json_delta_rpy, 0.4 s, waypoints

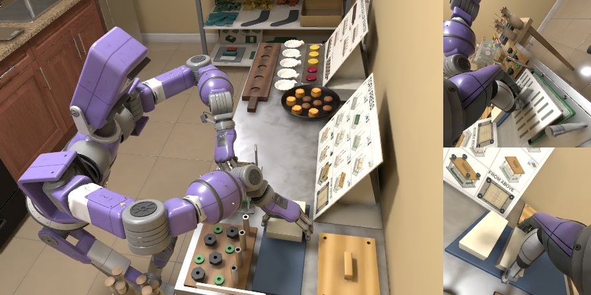R 642 -73 33, 0 0 -100, 100 -2 0, 96, tips 15 -16 121, 21 110 122, 4 110 123, -13 110 120. L 460 81 78, 36 -3 -93, 7 100 -1, 7, tips 15 -33 125, 23 -56 125, 6 -55 126, -10 -43 56. Base. Camera 705 -759 936, -24 72 -65, 97 23 -10

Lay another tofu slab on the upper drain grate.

{"right": {"position": {"x": -0.2, "y": -0.2, "z": -2.2}, "rotation": {"roll": 0.1, "pitch": 0.0, "yaw": 0.0}, "thumb": {"thumb_x": -0.1, "thumb_y": 2.9, "thumb_z": 1.9}, "index": {"index_x": 0.0, "index_y": -3.8, "index_z": 1.6}, "middle": {"middle_x": 0.0, "middle_y": -7.4, "middle_z": 1.7}, "ring": {"ring_x": 0.0, "ring_y": -9.1, "ring_z": 1.4}}, "left": {"position": {"x": -0.3, "y": 3.6, "z": 13.0}, "rotation": {"roll": -0.3, "pitch": 0.4, "yaw": 0.8}, "grip": 0.23, "thumb": {"thumb_x": -0.1, "thumb_y": 7.8, "thumb_z": 0.0}, "index": {"index_x": 0.0, "index_y": -9.8, "index_z": 0.0}, "middle": {"middle_x": 0.0, "middle_y": -11.5, "middle_z": -0.1}, "ring": {"ring_x": 0.0, "ring_y": 1.3, "ring_z": 5.4}}}
